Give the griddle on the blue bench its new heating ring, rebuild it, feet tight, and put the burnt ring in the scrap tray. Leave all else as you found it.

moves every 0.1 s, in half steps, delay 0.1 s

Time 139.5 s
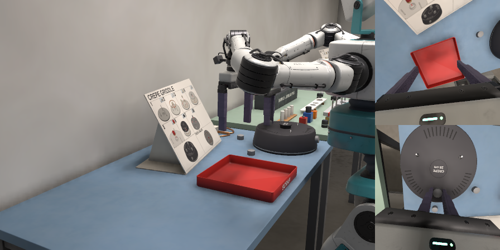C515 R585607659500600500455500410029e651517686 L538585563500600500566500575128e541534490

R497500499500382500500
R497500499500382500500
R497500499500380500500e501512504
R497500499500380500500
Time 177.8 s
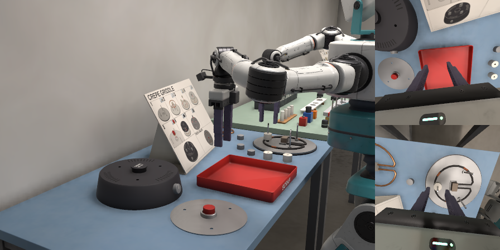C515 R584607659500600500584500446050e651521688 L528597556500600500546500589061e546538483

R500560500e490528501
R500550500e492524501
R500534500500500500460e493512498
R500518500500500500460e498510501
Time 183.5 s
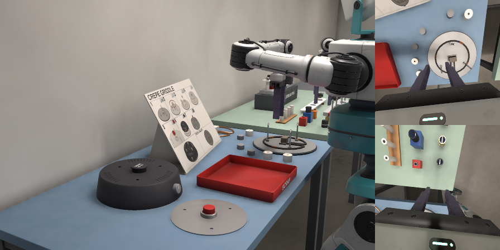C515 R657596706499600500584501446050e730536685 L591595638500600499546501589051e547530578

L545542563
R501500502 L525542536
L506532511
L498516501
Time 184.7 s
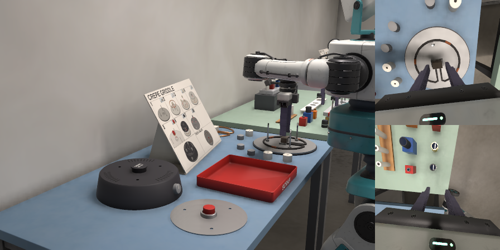C515 R664597707500600500584500446050e734539682 L600617651500600500546500589051e558541590

L500520500500500500460
L500508500500500500460
L500502500
L500500500502500499465
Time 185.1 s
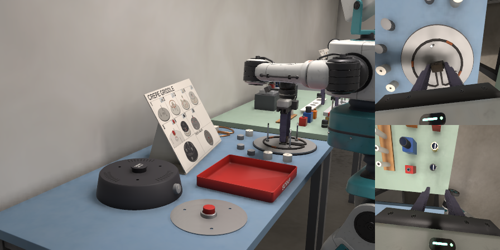C515 R664597707500600500584500446050e734539682 L600622651500600500546500589035e558544590

hold
hold
hold
L500502500500500500500
hold
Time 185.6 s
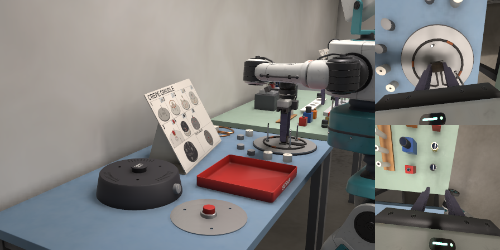C515 R664597707500600500584500446050e734539682 L600622651500600500546500589035e558544590

hold
L500464500e498472501
L498424501
L498396501
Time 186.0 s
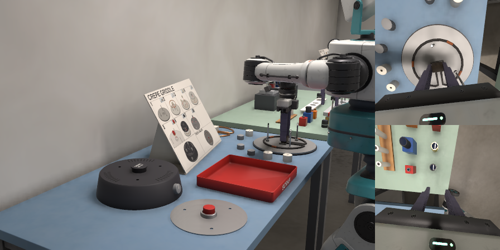C515 R664597708500600500584500446050e734539682 L600620651500600500546500589035e558542590

L497394492
L481422462
L461458429
L450480409e435488427
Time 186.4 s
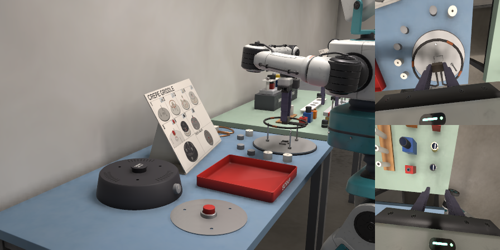C515 R664597708500600500584500446050e734539682 L598599648500600500546500589035e554532587

L448490404e436490416
L448496404e443494414
L448498404e451498411
L448498404e454502404
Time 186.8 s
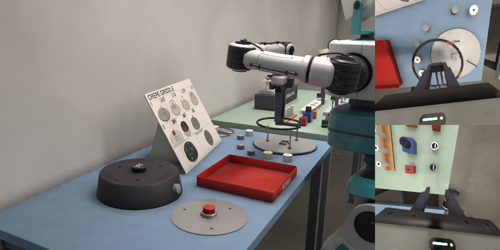C515 R664597707500600500584500446050e734539682 L587596628500600501546499589035e540530569

L448498404e461504399
L448500404e471504396
L448502404e476508388
L448502404e486510384
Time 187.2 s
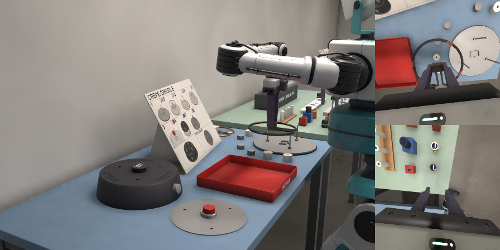C515 R664597707500600500584500446050e734539682 L576596607500600501546499589035e532530546

L448502404e495510379
L450506403e507512377
L448508404e519514375
L449512405e530514371
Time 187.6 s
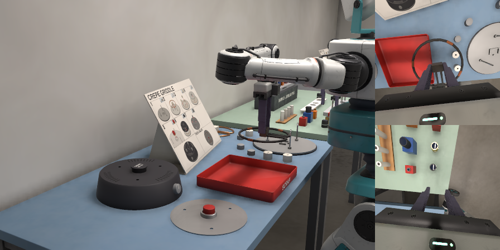C515 R664597707500600500584500446050e734538682 L565596586500600501546499589035e531533519

L449516405
L451524407
L453534411
L460550427
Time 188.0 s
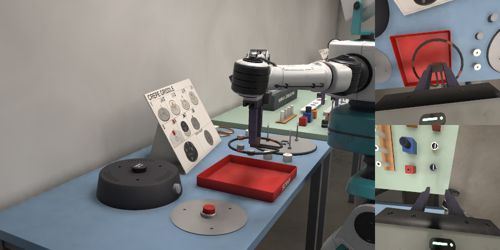C515 R664597707500600500584500446050e734539682 L554600566500600501546499589035e540537492

L472560448
L485546474
L495522491
L499506498
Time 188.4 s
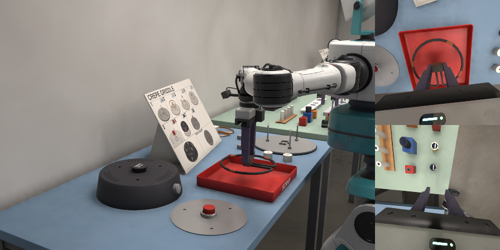C515 R664597707500600500584500446050e734539682 L548611554500600500546500589035e549540479

hold
hold
L503528503
L506556504
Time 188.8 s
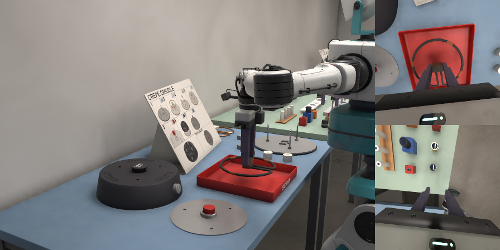C515 R664597707500600500584500446050e734539682 L548612554500600500546500589035e549540479

L503554503
L503536501500500500517
L500520500
L500508500
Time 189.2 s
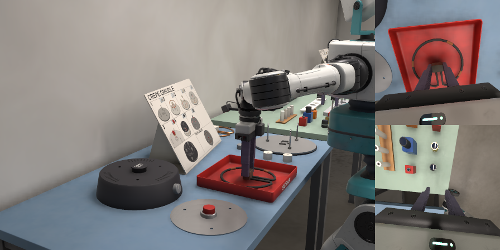C515 R664597707500600500584500446050e734539682 L548623554500600500546500589035e547542481

hold
hold
hold
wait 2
R478494480 L500470500
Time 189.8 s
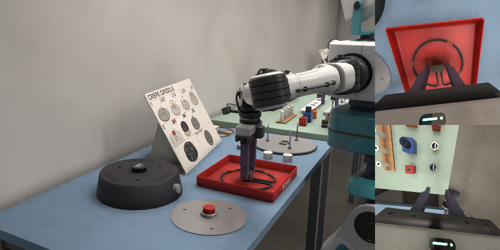C515 R664597707500600500584500446050e734539682 L548624555500600500546500589052e547542481

R456488458 L500436500
R440488442 L500414500
R432496437e452458527 L500408500500500500500
R427502434e445456529 L500412500
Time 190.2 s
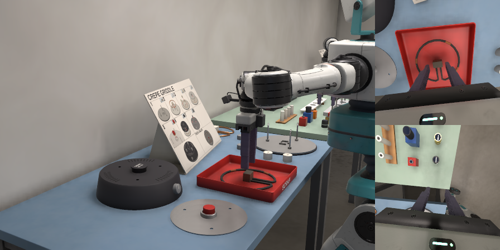C515 R656595700500600500584500446050e729536686 L548612555500600500546500589052e548540480

R429506433 L500426500
R440520442 L502458499
R454528457 L500486500
R473520477 L500498500
